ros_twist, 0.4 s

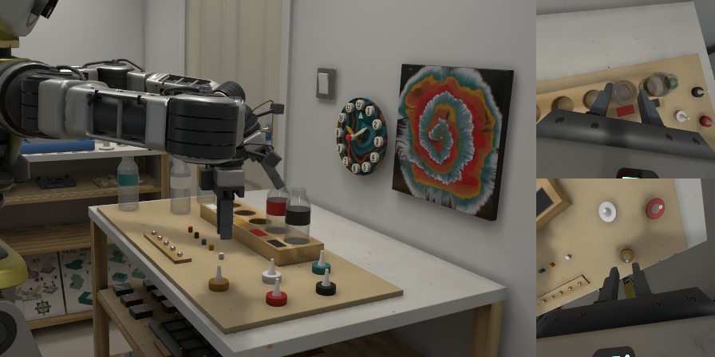R 321 -297 123, 0 0 -100, -44 -90 0, 24. L 559 -166 162, 45 -31 -84, -57 -82 0, 44. Base. Camera -306 -1143 448, 64 74 -21, 76 -65 3

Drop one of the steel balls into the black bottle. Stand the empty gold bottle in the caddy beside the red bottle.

right_twist: {linear: {x: 0.001, y: 0.007, z: 0.008}, angular: {x: 0.00, y: 0.00, z: 0.02}}
right_gripper: {position: 0.024}
left_twist: {linear: {x: 0.000, y: 0.000, z: 0.022}, angular: {x: 0.00, y: 0.00, z: 0.00}}
left_gripper: {position: 0.044}
cmd_vel: {linear: {x: 0.000, y: 0.000}, angular: {z: 0.000}}
